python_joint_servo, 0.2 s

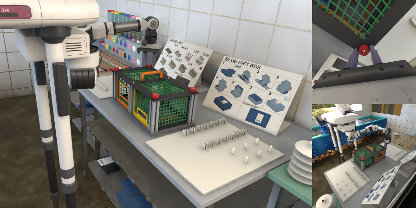R joints -75 104 82 89 76 98 116, 716 264 990, 0 0 -100, -75 66 0, 35. Torso joints 584. Base. Camera -86 -980 1405, 52 75 -41, 83 -55 6
arm.servo_j([-1.304, 1.814, 1.436, 1.545, 1.331, 1.713, 2.021])
arm.gripper.move(0.035)
torso.move(0.584)
base.move(0.000, 0.000, 0.000)

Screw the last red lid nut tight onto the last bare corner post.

arm.servo_j([-1.308, 1.846, 1.467, 1.547, 1.300, 1.681, 1.525])
